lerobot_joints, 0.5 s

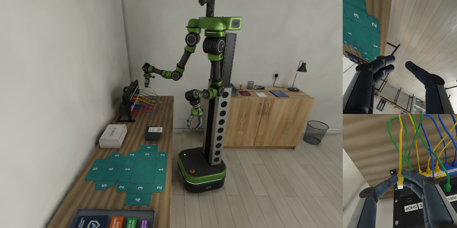R joints 33 18 87 -35 -93 -102, 491 -546 997, 12 3 -99, 40 91 7, 6, tips 0 -12 144, 12 11 146, -12 13 147. L joints 33 -23 128 -28 -110 -35, 282 427 989, 33 34 -88, -94 6 -33, 22, tips 0 20 146, 12 -19 147, -12 -19 147. Torso joints 776. Base. Camera 699 1513 1706, -20 -86 -46, -97 23 -1
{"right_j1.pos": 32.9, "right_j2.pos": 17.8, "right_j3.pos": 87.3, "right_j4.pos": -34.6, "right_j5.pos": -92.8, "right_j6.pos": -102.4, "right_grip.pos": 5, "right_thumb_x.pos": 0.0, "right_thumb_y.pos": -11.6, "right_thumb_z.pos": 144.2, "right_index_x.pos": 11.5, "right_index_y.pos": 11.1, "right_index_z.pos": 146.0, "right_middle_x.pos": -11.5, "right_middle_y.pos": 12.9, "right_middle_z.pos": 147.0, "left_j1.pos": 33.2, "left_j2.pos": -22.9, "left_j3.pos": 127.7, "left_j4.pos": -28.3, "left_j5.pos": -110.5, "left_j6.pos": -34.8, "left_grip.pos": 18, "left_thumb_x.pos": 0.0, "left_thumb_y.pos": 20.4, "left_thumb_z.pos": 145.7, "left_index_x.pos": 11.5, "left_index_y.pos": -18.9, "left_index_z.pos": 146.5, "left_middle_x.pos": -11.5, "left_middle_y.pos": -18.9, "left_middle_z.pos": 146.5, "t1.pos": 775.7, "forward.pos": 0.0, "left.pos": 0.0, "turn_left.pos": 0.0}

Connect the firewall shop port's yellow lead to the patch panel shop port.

{"right_j1.pos": 29.6, "right_j2.pos": 22.2, "right_j3.pos": 77.4, "right_j4.pos": -36.7, "right_j5.pos": -82.9, "right_j6.pos": -107.3, "right_grip.pos": 0, "right_thumb_x.pos": 0.0, "right_thumb_y.pos": 1.5, "right_thumb_z.pos": 138.2, "right_index_x.pos": 11.5, "right_index_y.pos": 1.0, "right_index_z.pos": 141.6, "right_middle_x.pos": -11.5, "right_middle_y.pos": -0.2, "right_middle_z.pos": 141.7, "left_j1.pos": 33.3, "left_j2.pos": -22.9, "left_j3.pos": 127.8, "left_j4.pos": -28.3, "left_j5.pos": -110.4, "left_j6.pos": -34.9, "left_grip.pos": 17, "left_thumb_x.pos": 0.0, "left_thumb_y.pos": 20.0, "left_thumb_z.pos": 145.8, "left_index_x.pos": 11.5, "left_index_y.pos": -18.7, "left_index_z.pos": 146.8, "left_middle_x.pos": -11.5, "left_middle_y.pos": -18.7, "left_middle_z.pos": 146.8, "t1.pos": 775.7, "forward.pos": 0.0, "left.pos": 0.1, "turn_left.pos": 0.0}
